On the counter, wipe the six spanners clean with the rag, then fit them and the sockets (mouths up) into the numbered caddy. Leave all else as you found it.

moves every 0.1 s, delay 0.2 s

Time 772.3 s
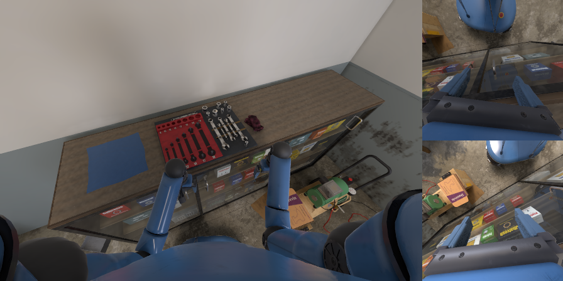C552 R572687336500600500400500495094e558653261 L470687317500600500400500495094e448654244

hold
R500497500 L500497500
R500491500e500491500 L500491500e500491500
R500485500e500484499 L500486500e500484499
R500486500e500484499 L500486500e500484499
R500493499 L500493499e500492499
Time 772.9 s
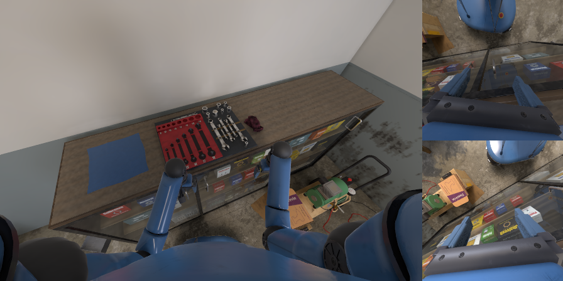C552 R572687336500600500400500495094e558653261 L470687317500600500400500495094e448654244

hold
hold
hold
hold
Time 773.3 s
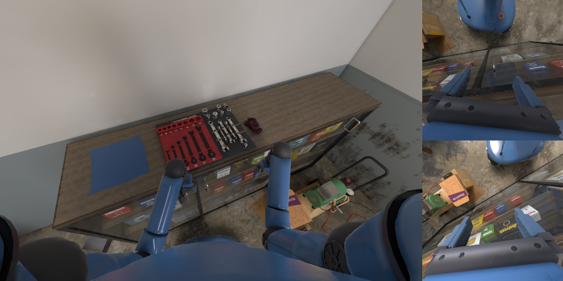C552 R572687336500600500400500495094e558653261 L470688317500600500400500495094e448654244

hold
B494498500
B483494500
B473490500
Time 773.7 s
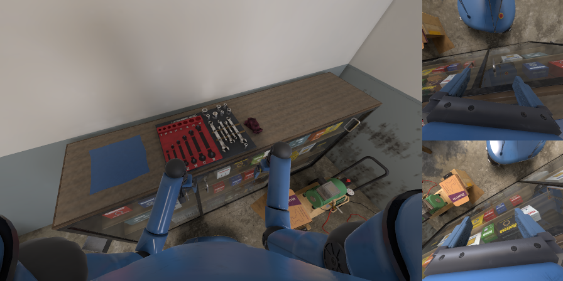C552 R572687336500600500400500495094e558653260 L470688316500600500400500495094e449654243

B473490500
B483494500
hold
hold
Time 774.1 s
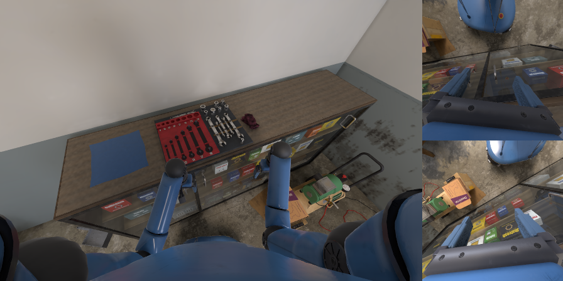C552 R571687337500600501400500495094e557653264 L469687318500600501400500495094e447654246

hold
hold
hold
hold
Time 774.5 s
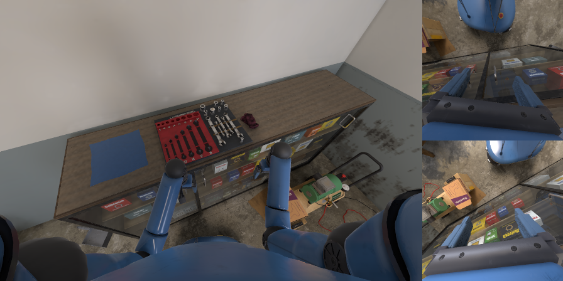C553 R572688335500600499400500495094e559653258 L470688315500600500400500495094e450654241

hold
hold
hold
hold
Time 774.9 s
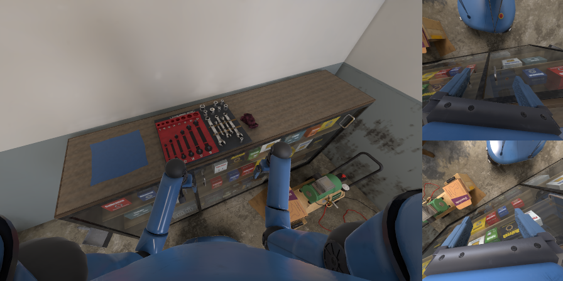C552 R572687337500600500400500495094e557653263 L469687317500600501400500495094e448654245

hold
hold
hold
hold
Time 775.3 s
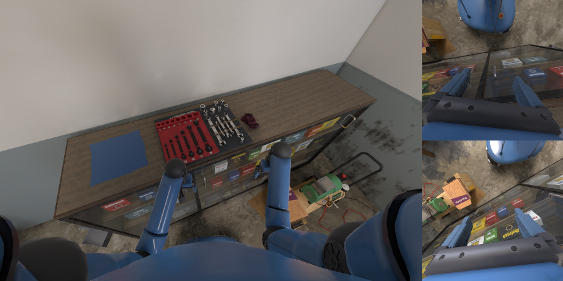C552 R572687336500600500400500495094e559653260 L470688316500600500400500495094e449654243

hold
R502489496505500500500 L488500496
R507477491510501500500 L474500490
R523474487513502500500 L461500483
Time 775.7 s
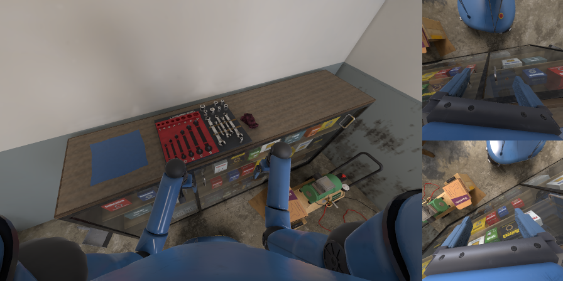C552 R572685335500600503400500495094e558653259 L468687316500600500400500495094e448654242

R540476485513503500500 L452500478
R551482487510505500500 L448499477501500500500
R556489491507506499500 L447499479501500501500
R559492494506505499500 L446500481501500501500
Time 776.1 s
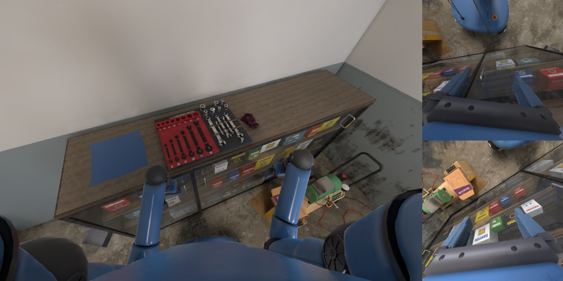C552 R588675330500598521400500500094e558654253 L448687308501600501400501495094e448653232

R560493494506505499500 L445501483502500501500
R559492493506506498500 L444500483502500502500
R559491492506506498500 L443500482502500502500
R559491491506506499500 L443500483503500501500
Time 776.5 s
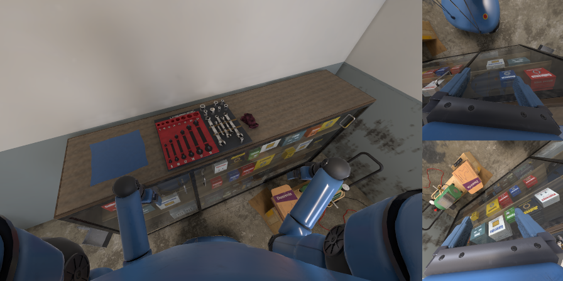C552 R613672326503595530400501509094e564653256 L424687299501600504400501495094e455653227

R559491491506506499500 L443499484503500501500
R559491492506505499500 L445499486503500502500
R559492493506505499500 L449500488503500502500
R557492493505506499500 L460500492503500501500
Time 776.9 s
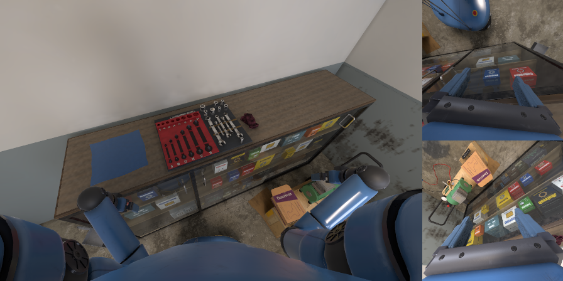C552 R639668323507592539401500517094e576651261 L400687292500600509400501496094e456653236

R553492493505505499500 L472499495
R542493494504504499500 L485499497501500501500
R528495495503503499500
R514498498
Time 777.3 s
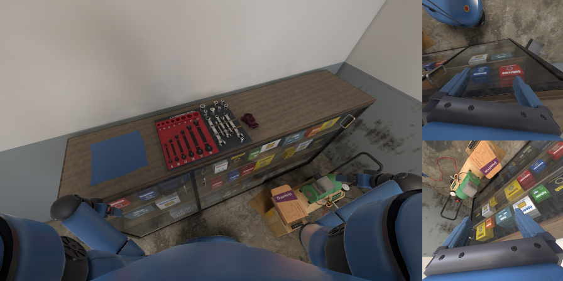C552 R662664319511589545403500524094e590646263 L387687289500599512400500496094e451654240

R504499500
hold
hold
hold
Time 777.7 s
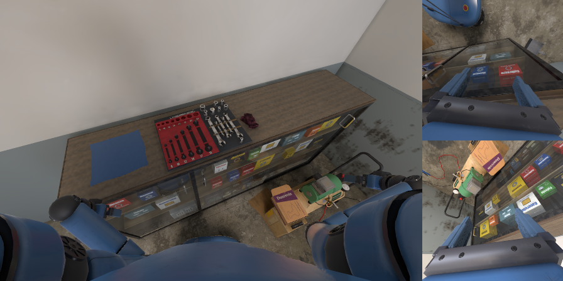C552 R665664319512588546403500525094e592645263 L387687289499599512400500496094e451654240

hold
hold
R500500499
hold
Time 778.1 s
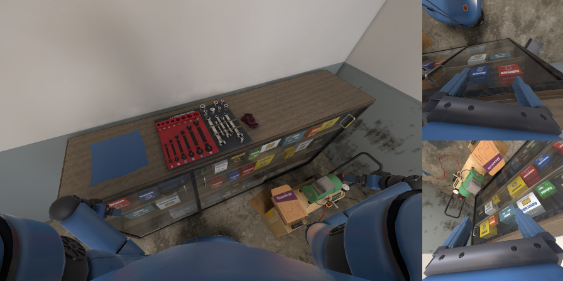C552 R665664319512588546403500525094e591645263 L387687289499599512400500496094e451654240

hold
R500500500
hold
B501500503
B504500512
B509499525
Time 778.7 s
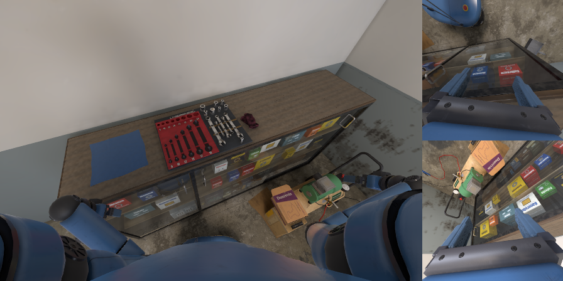C552 R665664319512588546403500525094e591645263 L387687289499599512400500496094e451654240

B514499538
B518500549
B521501558
B524500565
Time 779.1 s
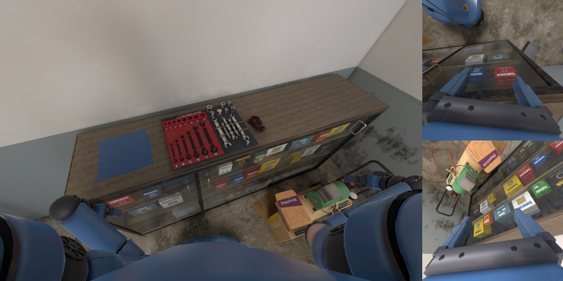C552 R665664319512588547403500525094e590645267 L387687290499599512400500496094e450654241

B526500571
B527501574
B526501574
B525500572
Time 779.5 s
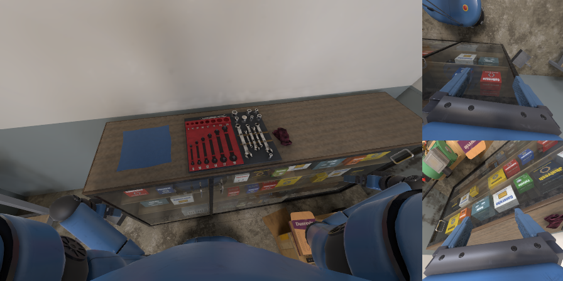C552 R665664319512588546403500525094e590645267 L387687289499599512400500496094e450654240

B524500568
B523500562
B519500553
B515500543
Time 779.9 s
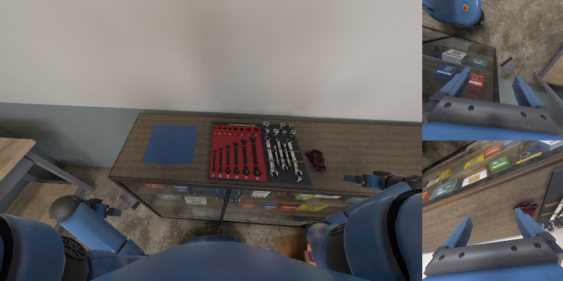C552 R665664319512588546403500525094e591645266 L387687289499599512400500496094e451654240

B511500531
B507500519
hold
hold
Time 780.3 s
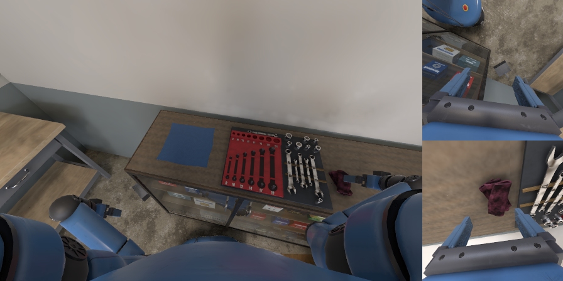C552 R665664319512588546403500525094e592645263 L387687289499599512400500496094e451654240

hold
hold
hold
hold
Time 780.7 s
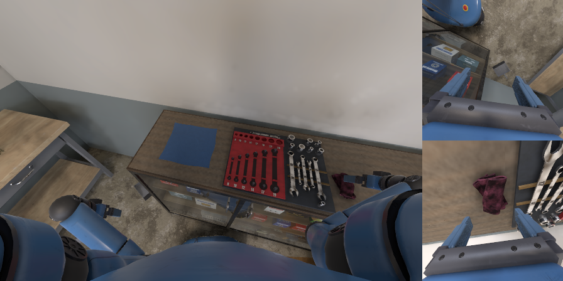C552 R665664319512588546403500525094e591645263 L387687290499599512400500496094e451654241

hold
hold
hold
hold
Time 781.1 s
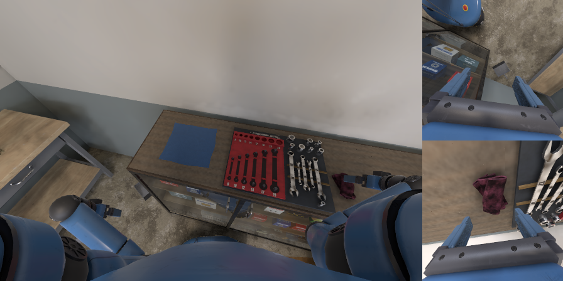C552 R665664319512588546403500525094e592645263 L387687289499599512400500496094e451654240

hold
R498512503490500502500
R497524506482499505500
R498529506483499504500
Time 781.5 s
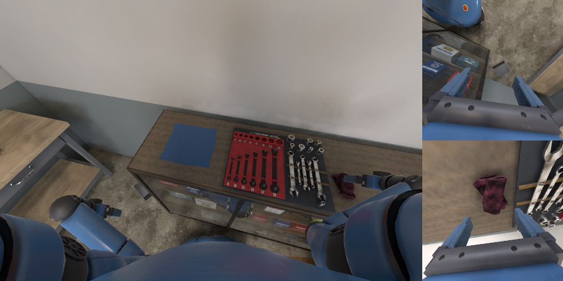C552 R665665319511589545403500525094e592645265 L387687289499599512400500496094e451654241

R499530503489500502500
R499527501495500501500
R499521499498500501460
R499511499500500500460
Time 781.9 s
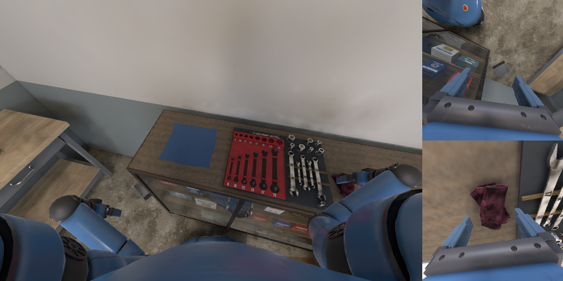C552 R664678320506597524403500524094e593643268 L387687289499599512400500496094e451654240

R500503500501500499460
hold
R500500500500500500460
R500500500500500500460
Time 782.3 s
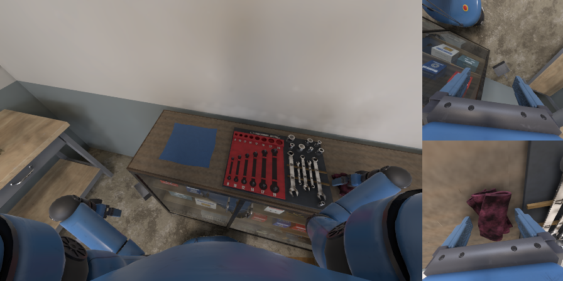C552 R664682321506597524403500524083e593644269 L387687289499599512400500496094e451654241

R500500500500500500460
R500499500500500500490
R500499500500500500490
R500500500500500500490
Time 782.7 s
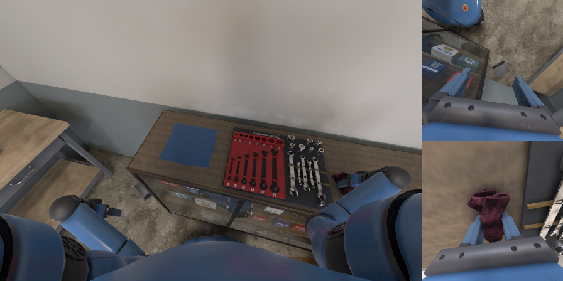C552 R664682321506597524403500524026e593643268 L387687289499599512400500496094e451654240

R500500500500500500490
R500500500500500500490
R500500500500500500490
R500500500500500500493
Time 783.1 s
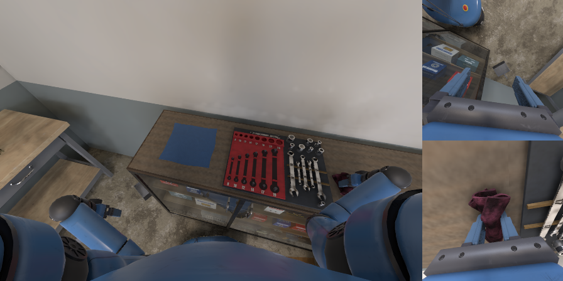C552 R664682321506597524403500524021e593643268 L387687289499599512400500496094e451654240

R500500499500500500492
R500500500500500500490
R500500500500500500490
R500500500500500500492
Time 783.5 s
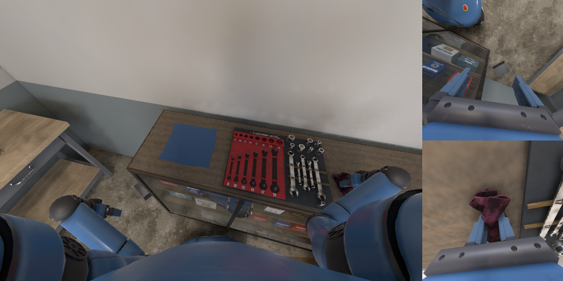C552 R664682321506597524403500524022e593644268 L387687289499599512400500496094e451654240

R500498500500500500494
R500488500500500501494
R499476500500500500494
R497465500
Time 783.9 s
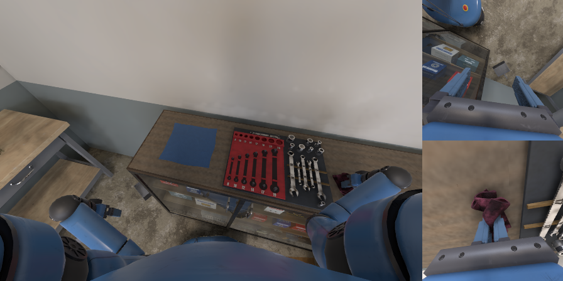C552 R664681321506597524403500524012e593643269 L387687289499599512400500496094e451654240

R491462499501500500500
R475472498504500500500
R459486498506500499500
R455500499503499499500
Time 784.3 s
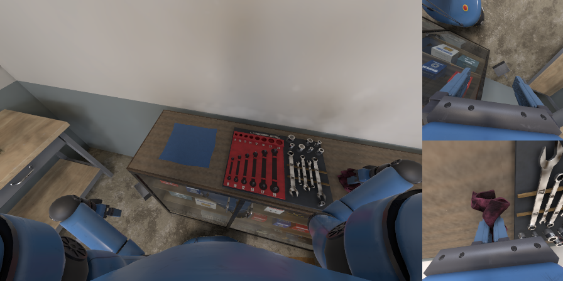C552 R661666321507596526403500524011e592644269 L387687289499599512400500496094e451654240

R458510500499499501500
R464518503495500502500
R470521504492500502500
R479520504493500502500
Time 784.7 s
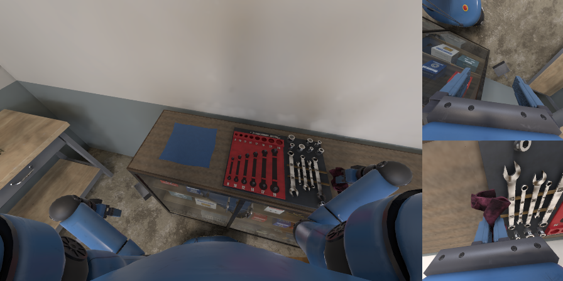C552 R643668320507596528403500524011e580649264 L387687289499599512400500496094e451654241

R487517503496500502500
R492515501
R495513500
R497507500
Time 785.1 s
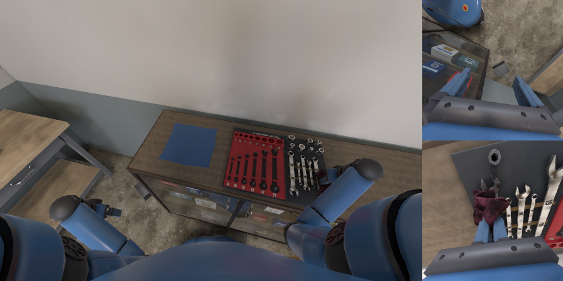C552 R634676322505598519403500524011e575651263 L387687289499599512400500496094e451654240

hold
R500503500
hold
hold
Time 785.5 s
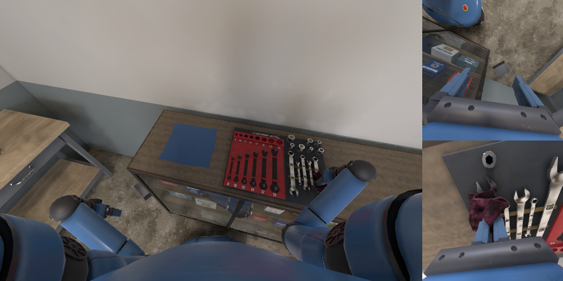C552 R633678322505598520403500524011e574651263 L387687289499599512400500496094e451654241

hold
hold
hold
R502503511
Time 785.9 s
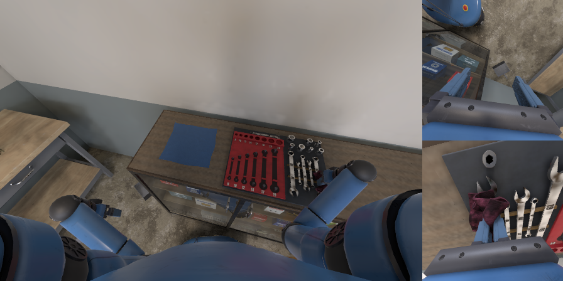C552 R633678322505598520403500524011e574651263 L387687289499599512400500496094e451654241

R506503524
R509503536
R511503542
R510503538
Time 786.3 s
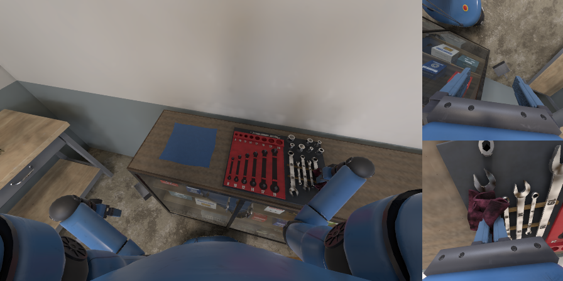C552 R635678329505598519403500524011e579649269 L387687290499599512400500496094e451654241

R507503528
R501503505
R496503483
R492503466
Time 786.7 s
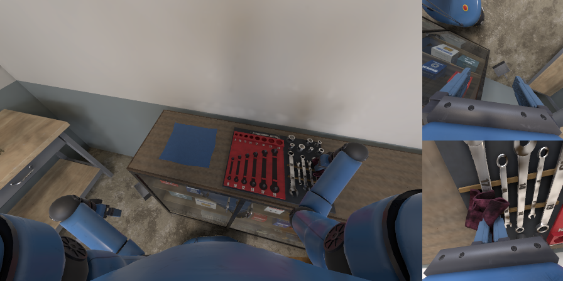C552 R638678342505598519403500524011e583646275 L387687289499599512400500496094e451654240

R490503458
R491503461
R493503472
R499503495
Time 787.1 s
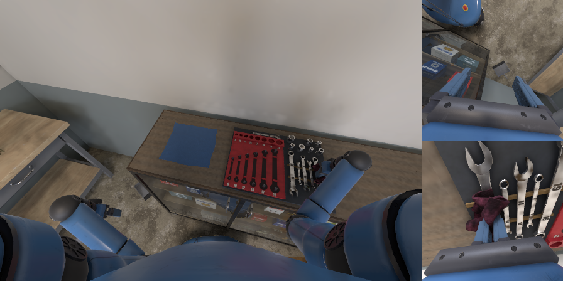C552 R635678328505598520403500524011e576650265 L387687289499599512400500496094e451654241

R505503517
R509503534
R511503542
R510503538
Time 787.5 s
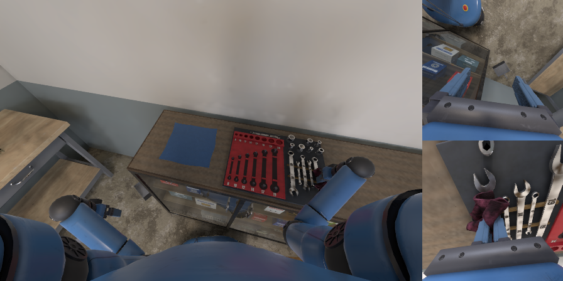C552 R635678329505598519403500524011e579649269 L387687290499599512400500496094e451654241

R507503528
R501503505
R496503483
R492503466
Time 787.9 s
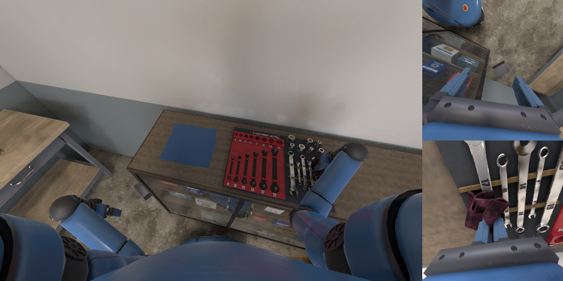C552 R638678342505598519403500524011e583646275 L387687289499599512400500496094e451654240

R490503458
R490503461
R493501470
R496492483
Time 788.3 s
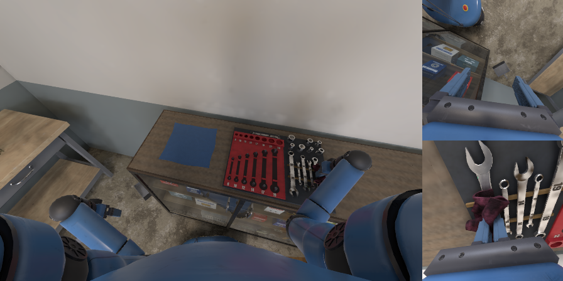C552 R635678328505598520403500524011e576650265 L387687289499599512400500496094e451654241

R497484495
R487489507
R477501514
R482511510
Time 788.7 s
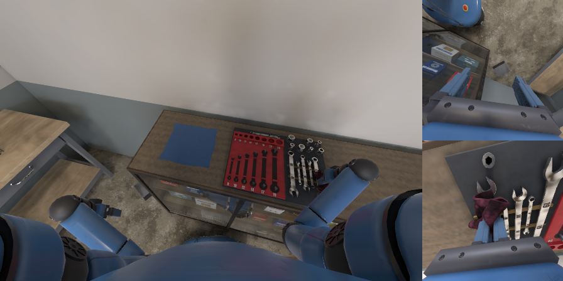C552 R632674322505598520403500524011e574651264 L387687289499599512400500496094e451654240

R493516504
R501511508
R505504518
R508503528
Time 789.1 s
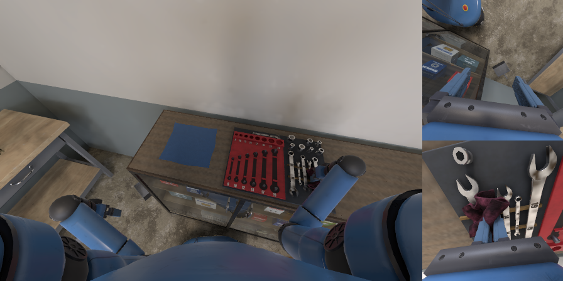C552 R626679327505598519403500524011e572651263 L387687289499599512400500496094e451654240

R509503534
R508503531
R505502523
R501502504
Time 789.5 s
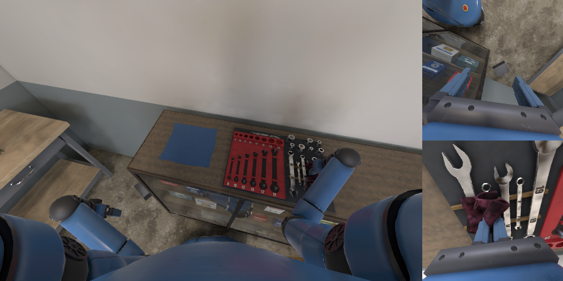C552 R629679339505598519403500524011e577648272 L387687289499599512400500496094e451654241

R496503486
R493503472
R492502466
R493503468
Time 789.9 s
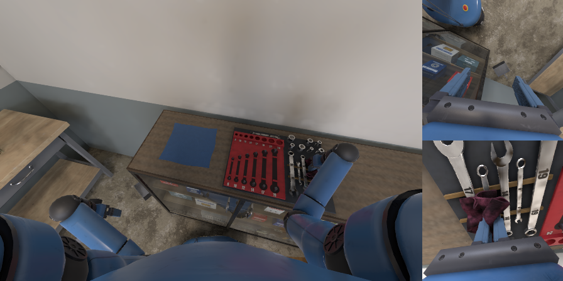C552 R629679338505598520403500524011e575649269 L387687289499599512400500496094e451654240

R495503477
R499503496
R503503514
R507502527
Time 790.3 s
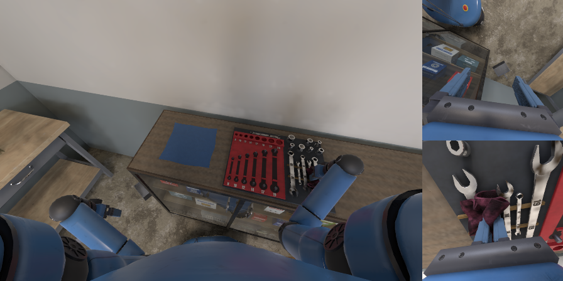C552 R627679327505598520403500524011e572651264 L387687290499599512400500496094e451654241

R509503533
R508503531
R505502523
R501502504
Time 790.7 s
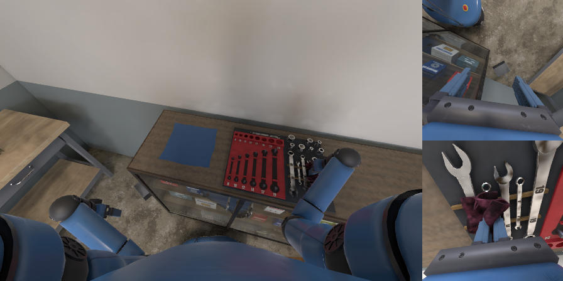C552 R629679338505598519403500524011e577648272 L387687289499599512400500496094e451654241

R496503486
R493503472
R491502466
R492502469
